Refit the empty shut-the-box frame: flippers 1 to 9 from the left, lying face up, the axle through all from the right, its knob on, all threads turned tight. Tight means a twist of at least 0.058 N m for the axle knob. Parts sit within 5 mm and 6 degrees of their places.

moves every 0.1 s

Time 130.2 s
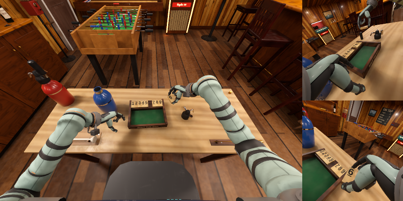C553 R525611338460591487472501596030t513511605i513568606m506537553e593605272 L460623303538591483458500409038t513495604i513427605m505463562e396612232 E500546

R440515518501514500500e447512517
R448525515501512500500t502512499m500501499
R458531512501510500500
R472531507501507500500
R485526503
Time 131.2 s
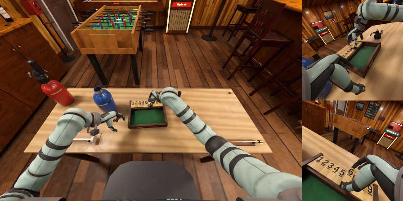C553 R498630346459591497492500600030t514511605i513568606m505538552e569612274 L460623303538591483458500409038t513495604i513427605m505463562e396611232 E500546

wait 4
R501498499
R502498499
hold
hold
hold
R500501499
R501503499
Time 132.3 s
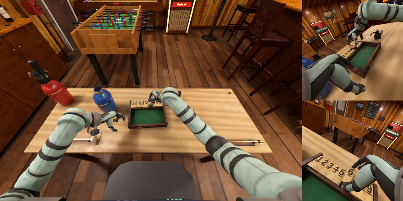C553 R499630346459591497492500600030t514511605i513568606m505538552e570612274 L460623303538591483458500409038t513495604i513427605m505463562e397611232 E500546

R502506499
R502507499t500511498
R502506499
R502504499
R501502499
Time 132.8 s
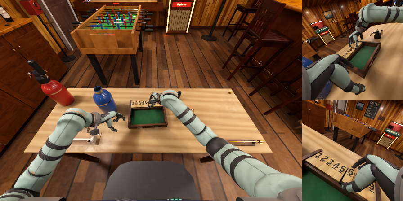C553 R499634346459591497492500600030t513511604i513568606m505538552e570613272 L460623303538591483458500409038t513495604i513427605m505463562e397611232 E500546

Rt500509499i500491499
R500499500t500503500i500497500
Rt500499500i500501500
R501499499t500499500i500501500
R501499498t500498500i500502500
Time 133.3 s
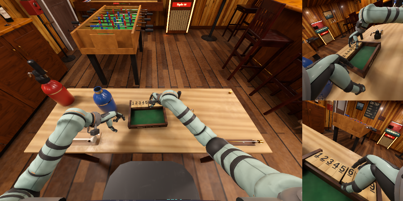C553 R499635346459591497492500600032t513509604i513569606m505538552e570613272 L460623303538591483458500409038t513495604i513427605m505463562e397611232 E500546

R501499497t500498500i500502500
R501499497t500496500i500504500
R500499497
R500498496i500502500m500499503
R501498496m500498506
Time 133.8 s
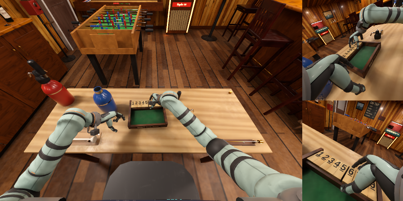C553 R499635345459591497492500600038t513505604i513574606m505538553e570613271 L460623303538591483458500409038t513495604i513427605m505463562e397611232 E500546

Rm500498506
Rm500500505
Rm500500503
hold
Ri500499499
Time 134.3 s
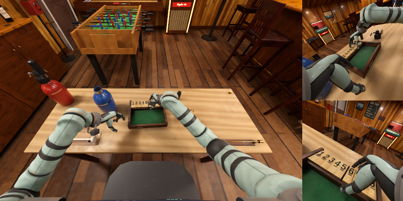C553 R499635344459591497492500600038t513505604i513574606m505536560e571614271 L460623303538591483458500409038t513495604i513427605m505463562e397611232 E500546

L502499499500499500500t500497500i500502500
R500497500 L509500501500493500500t500492500i500508500
R500495502500500501500i500499500 L518502503500485500500t500488500i500512500
R501489501 L527507505500478500500t500489500i500512500e539523495
R502483498t500503500i500495500m500500502 L532511505500474500500t500498500i500503500
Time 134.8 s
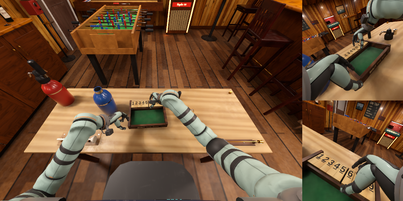C553 R499633345458591496492500600038t513505604i513573605m505536560e571613272 L467625305541591491478500402023t513485604i513437605m505463562e406617231 E500546

R507487487t500509500i500490500 L530513505500475500500t500493499i501506499m500500498
R511495474t500512500i500487500 L524512503500480501500t500499500i500502500m500500501
R516499459t499512500i500495500 L514508501501489501500t500497500
R521500448i500496500 L505504500t500499500i500503500m500500501
R522501444t500502500i500497500 L500501499t500499500i499500500
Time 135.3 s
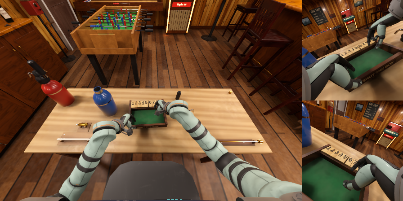C553 R506630329458591497493500600020t513517604i513563605m505536562e577618259 L477631307541591503507500400017t513482604i513441605m506463562e423624227 E500546

R522501446t500502500e526507456 Li500499500
R517501459t500502500i500497500e521503467 Li500499500
R511501473t500501500i500499500e512501478
R505500487t500502500i500498500e506500489
R501499496t500506499i500494499m500500498e502500498
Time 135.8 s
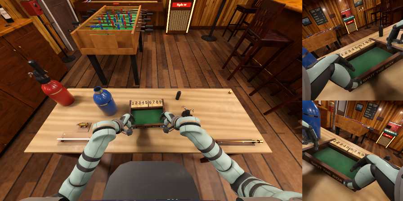C553 R514631310458591497493500600016t513519604i513559605m505536562e587621243 L477631308541591503507500400017t513481604i513441605m506463562e423624227 E500546

Rt500500501i500501500m500500501
Rt500499500m500500501
hold
hold
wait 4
R499499499 L501498499
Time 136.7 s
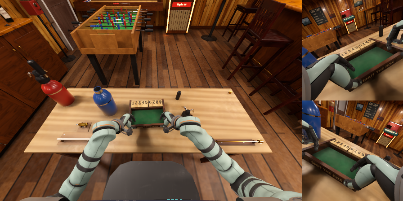C553 R514631310458591497492500600016t513519604i513560605m505536563e587620243 L477631307541591503507500400017t513481604i513441605m506463562e423624227 E500546

hold
hold
hold
R500503499 L500503499
R500507499 L500507499
R500510500 L500511499
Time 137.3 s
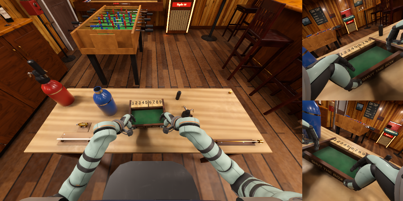C553 R514633310458591497492500600016t513519604i513560605m505536563e587621243 L477632307541591503507500400017t513481604i513441605m506463562e423624226 E500546

R500512500501500499500 L500513499499499499500
R500511499 L500512499
R500508499 L500508499500500500500
R500504499 L499504499
hold
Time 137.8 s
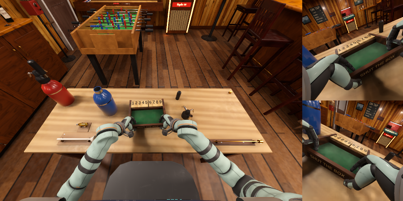C553 R514638310459591497492500600016t513519604i513560605m505536563e587621241 L477638307542591503507499400017t513481604i513441605m506463562e422624224 E500546

hold
Rt500502500i500499500 Lt500498500i500503500
Rt500505500i500497500 Lt500496500i500505500
Lt500496500
Rt500504500i500496500 Lt500496500i500505500
Rt500503500i500497500 Lt500496500i500505500
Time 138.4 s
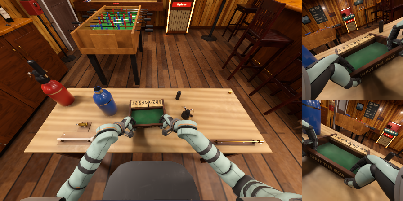C553 R514638310459591497492500600011t513523604i513557605m506536563e587621241 L477638307542591503507500400011t513478604i513445605m506463562e422624224 E500546

Rt500503500i500496500 Li500505500
Rt500503500i500496500 Lt499497500i500505500
Rt500503500 Lt500497500i501505500
Rt500503500i500496500 Lt500496500i500501500
Rt500504500i500496500 Lt500496500
